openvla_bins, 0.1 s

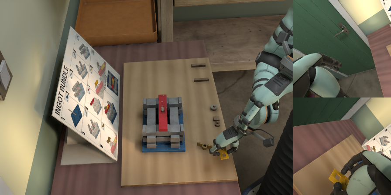R 238 177 1037, 6 67 74, -99 15 -6, 11, tips 14 22 91, 15 55 92, 5 37 55. L 240 41 704, 6 67 74, 84 -43 33, 81, tips 13 10 103, 18 -89 104, 3 -90 105. Base. Camera 962, -5 -67 -74

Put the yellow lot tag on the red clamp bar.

114 115 130 128 130 130 0 128 128 128 128 128 128 128 128 128 128 128 128 128 128 128 255 128 128 128 128 128 128 128 128 128 128 128 128
